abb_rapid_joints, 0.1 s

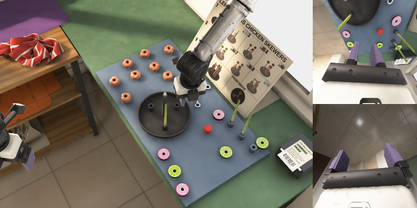R joints 75 5 -89 63 -103 83 -122, 598 20 396, 0 0 -100, 0 100 0, 94. L joints -16 79 -34 116 52 -52 61, 243 456 235, 0 0 -100, -34 94 -1, 30. Torso joints 635. Base. Camera 917 436 1219, -54 -7 -84, -13 99 0
T_ROB_R: MoveAbsJ [75.1,5.5,-89.1,63.2,-103.0,82.8,-121.6], vmax, fine, tool0;
T_ROB_R: g_MoveTo 94.0;
T_ROB_L: MoveAbsJ [-16.2,79.4,-34.4,115.6,52.0,-51.9,60.8], vmax, fine, tool0;
T_ROB_L: g_MoveTo 30.4;
Set_torso [634.8];
Set_base [0.0,0.0,0.0];

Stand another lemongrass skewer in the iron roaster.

T_ROB_L: MoveAbsJ [-17.7,83.4,-34.8,108.1,60.1,-44.0,52.0], vmax, fine, tool0;
